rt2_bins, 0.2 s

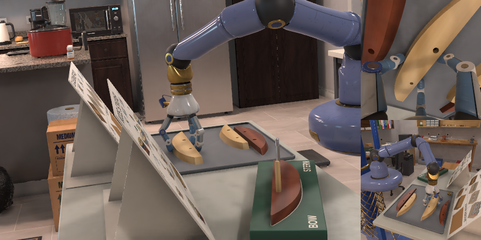R 554 -93 19, -1 0 -100, -100 -2 1, 74, tips 0 -46 146, 38 22 146, -39 22 147. Base. Camera 779 1428 441, -14 -97 -22, -98 16 -9

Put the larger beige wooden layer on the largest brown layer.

0 128 128 128 128 128 128 127 128 127 129 127 127 128 128 128 128 128 128 128
